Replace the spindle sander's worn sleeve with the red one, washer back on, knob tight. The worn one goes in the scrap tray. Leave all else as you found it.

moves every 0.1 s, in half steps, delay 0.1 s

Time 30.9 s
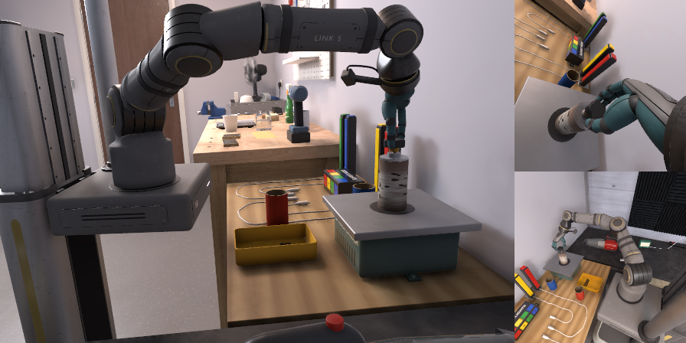C514 R567530421500600500556500583035t513517604i518565605m503565605e477481395

R501500502500632500500t500494500i499505500
R501502504500644500500t500495500
R501504502502646499500i500501500m500500501
R502498499501644497500t500498500
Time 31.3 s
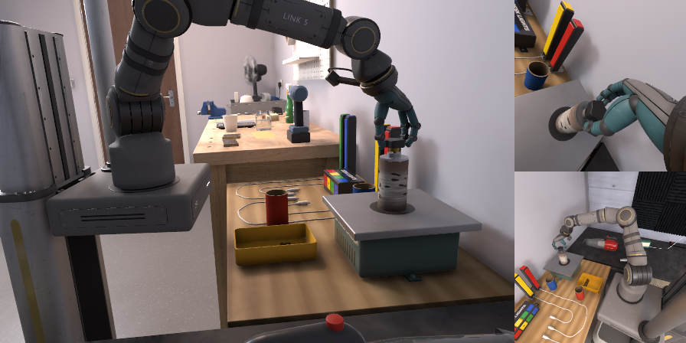C514 R567531422498600499598503522045t512511604i518569605m503569605e469461408

R504490499501642496500i500499500m500499500
R508484497500642494500e524474621
R508486497498644494500
R509490495497646497500
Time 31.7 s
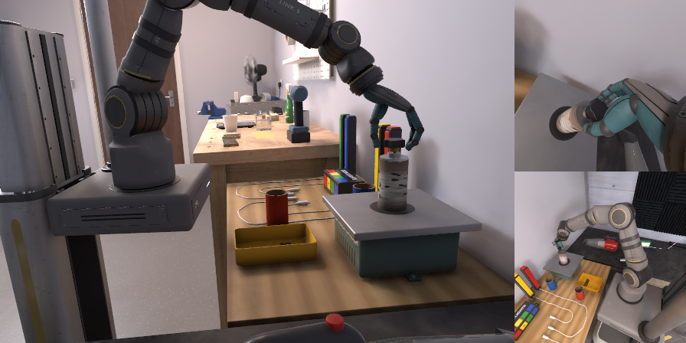C514 R568530421499600502584502445045t512510604i518568605m503568605e472454430

R507496496497648499500
R504498499497648499500t500502500i500498500m500499500
R501500502496626501500t500508500i500493500m500493500
R499502503496596501500t500509500i500491500m500491500
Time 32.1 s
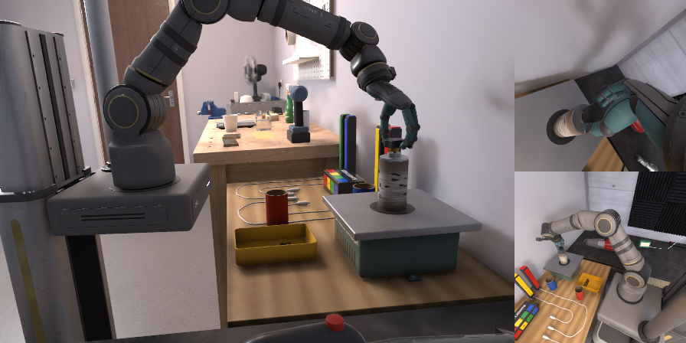C514 R569530421501600502519501402042t512511604i518566605m503566605e485462437

R499502503499546503500t501504500i500499500m500501500
R498502501499496503500t502508499i500499500m500502500
R500500500501442502500t502513498i500496499m500501499
R500500500500398500500t502514497i500494499m500498499
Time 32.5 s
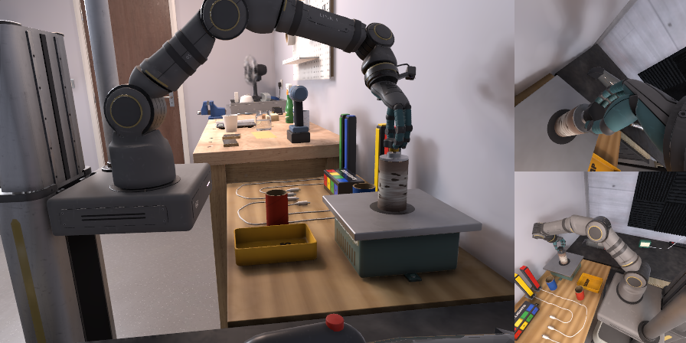C514 R569530421500600501508501400034t513516604i518561605m503564605e487465438

R497500499500370500500t501517497i500491498m500494499
R496500499498356501500m500494499e412438454
R493500498498354501500
R495502498500354500500t498516496
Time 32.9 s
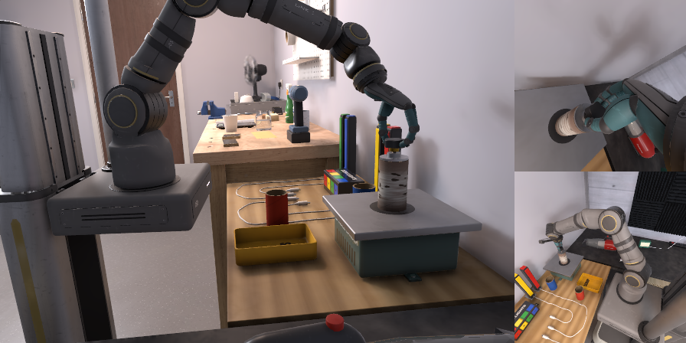C514 R568530422499600501574501432030t515518604i518560605m503561604e474454432

R495504498499356498500t497515496i499492498
R496504495499360498500i499491498e472530370
R498502494499360496500t497513497i499490498
R498500494501358497500
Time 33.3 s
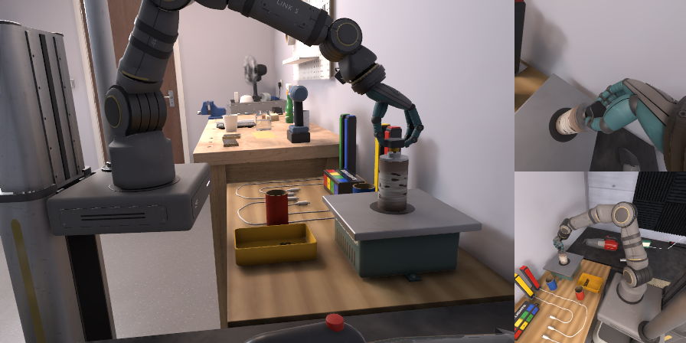C514 R568530422498600499600502505029t515520604i518561605m503562604e469457415

R499496492503354497500
R499496492503350497500
R499498490505364496500t499507499i500495500m500497500
R499500492503392497500t500501500i500501500m500500499
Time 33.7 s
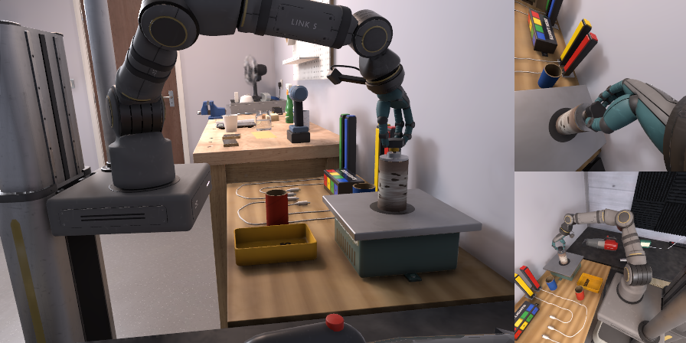C514 R567530422499600499566501575030t514519604i517561605m503562605e475477396

R500502494504438499500t500499500m500501500
R501502496502486499500i500501500m500502500
R501500497500540500500t499498500i500501500m500502500
R502498499500588500500t499497500i500502500m500503500e437432496
